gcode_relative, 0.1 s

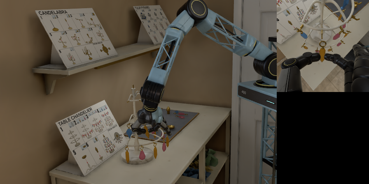R 742 -16 217, -6 -53 -84, -100 5 3, 9, tips 0 -19 157, 30 102 173, 0 14 161, -30 102 173. Base. Camera 1190 1319 788, -29 -92 -26, -95 31 -5

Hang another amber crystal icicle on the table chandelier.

G91 G1 X1.3 Y-3.8 Z-0.3 A0.0 B0.0 C0.0 S0.0
M100 (index) 0.0 1.1 -1.1
M100 (ring) 0.0 1.1 -1.1
